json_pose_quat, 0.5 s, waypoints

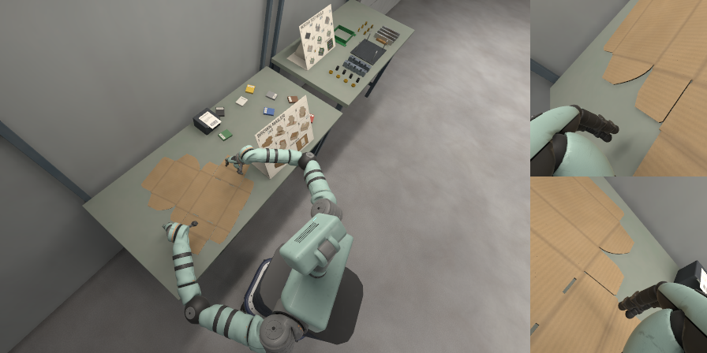R 583 -362 858, -13 2 -99, 98 -13 -13, 81, tips 13 -10 103, 18 89 104, 3 90 105. L 649 68 836, -12 2 -99, -98 14 12, 81, tips 13 10 103, 18 -89 104, 3 -90 105. Base. Camera 245 247 2045, 13 -48 -87, -89 -44 11
{"right": {"position": [0.583, -0.362, 0.858], "rotation": [0.052, -0.752, -0.656, 0.042], "gripper": 0.081, "thumb": [0.013, -0.010, 0.103], "index": [0.018, 0.089, 0.104], "middle": [0.003, 0.090, 0.105]}, "left": {"position": [0.649, 0.068, 0.836], "rotation": [0.039, 0.656, -0.753, -0.046], "gripper": 0.081, "thumb": [0.013, 0.010, 0.103], "index": [0.018, -0.089, 0.104], "middle": [0.003, -0.090, 0.105]}, "base": [0.000, 0.000, 0.000]}

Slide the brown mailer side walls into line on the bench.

{"right": {"position": [0.667, -0.389, 0.835], "rotation": [0.045, -0.752, -0.656, 0.040]}, "left": {"rotation": [0.040, 0.656, -0.753, -0.046]}}
